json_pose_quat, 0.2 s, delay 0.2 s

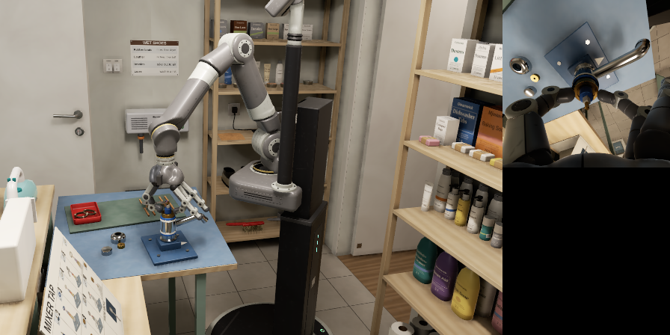R 265 400 143, -3 -1 -100, -98 -20 4, 36, tips 0 -31 158, 30 125 156, 0 29 160, -30 121 160. Base. Camera -563 1661 834, 37 -87 -33, -91 -40 5
{"arm": {"position": [0.265, 0.400, 0.143], "rotation": [0.014, 0.775, -0.632, -0.011], "gripper": 0.036, "thumb": [0.000, -0.031, 0.158], "index": [0.030, 0.125, 0.156], "middle": [0.000, 0.029, 0.160], "ring": [-0.030, 0.121, 0.160]}, "base": [0.000, 0.000, 0.000]}

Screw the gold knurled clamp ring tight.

{"arm": {"position": [0.265, 0.401, 0.143], "rotation": [0.015, 0.819, -0.573, -0.010], "gripper": 0.019, "thumb": [0.000, -0.027, 0.156], "index": [0.030, 0.122, 0.159], "middle": [0.000, 0.020, 0.157], "ring": [-0.030, 0.123, 0.158]}}
